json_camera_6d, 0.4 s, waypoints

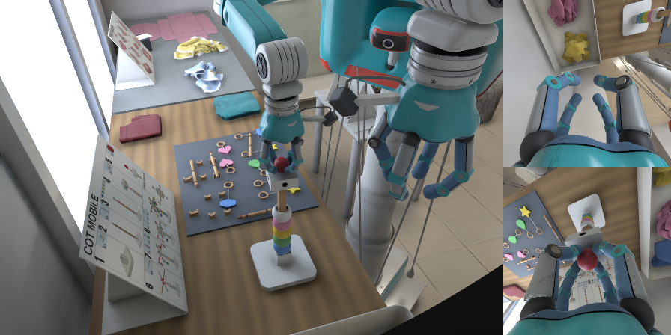R 60 -7 727, 5 78 62, -78 42 -46, 23, tips 0 -18 123, 18 0 122, 0 19 123, -19 0 123. L 180 14 411, 6 78 62, -73 -39 56, 30, tips 0 22 123, 22 0 123, 0 -22 123, -22 0 123. Base. Camera 771, -6 -78 -62
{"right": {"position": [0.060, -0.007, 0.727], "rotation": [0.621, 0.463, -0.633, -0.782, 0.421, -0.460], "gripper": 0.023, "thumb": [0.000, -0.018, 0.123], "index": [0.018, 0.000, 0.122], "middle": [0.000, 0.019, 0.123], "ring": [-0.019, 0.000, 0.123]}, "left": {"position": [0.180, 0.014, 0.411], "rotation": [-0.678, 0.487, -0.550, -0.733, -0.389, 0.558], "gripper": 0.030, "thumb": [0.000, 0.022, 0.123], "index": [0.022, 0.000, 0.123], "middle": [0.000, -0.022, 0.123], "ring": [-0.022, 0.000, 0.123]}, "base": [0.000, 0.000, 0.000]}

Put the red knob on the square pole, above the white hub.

{"right": {"position": [0.060, -0.006, 0.728], "rotation": [-0.234, 0.615, -0.753, -0.971, -0.106, 0.215], "gripper": 0.009, "thumb": [0.000, -0.005, 0.116], "index": [0.001, -0.001, 0.113], "middle": [-0.001, 0.000, 0.113], "ring": [0.000, -0.001, 0.113]}, "left": {"position": [0.180, 0.015, 0.411], "rotation": [-0.678, 0.487, -0.550, -0.733, -0.389, 0.558], "gripper": 0.030, "thumb": [0.000, 0.022, 0.123], "index": [0.022, 0.000, 0.123], "middle": [0.000, -0.022, 0.123], "ring": [-0.022, 0.000, 0.123]}, "base": [0.000, 0.000, 0.000]}
